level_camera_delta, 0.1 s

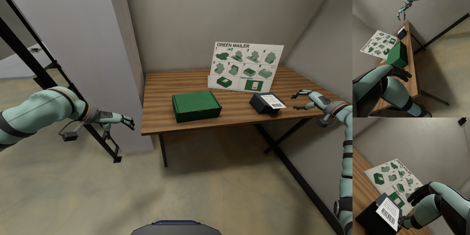R 557 355 426, -8 78 62, -11 -63 77, 34, tips 13 16 105, 17 63 105, 3 62 105. L -216 374 268, 0 100 0, -87 0 -50, 80, tips 13 7 104, 18 -86 105, 3 -85 105. Base. Head 0 34. Camera 1280, 0 73 68, 100 0 0

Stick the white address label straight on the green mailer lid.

R499525501513501502491t500505499i500497499m501498499 L500500500500500500499t500500500i500500500m500500500 B500500500
